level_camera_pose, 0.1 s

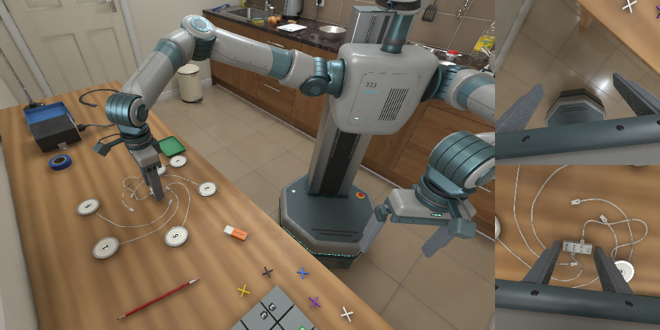R -269 543 504, 0 100 0, -62 -1 79, 62. L 339 501 292, 0 100 0, -100 0 8, 128. Camera 574, 1 66 75, 100 -1 0
R433636376500600500438499579062 L585625323500600500400500508128

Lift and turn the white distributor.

R433639376500600500438500579062
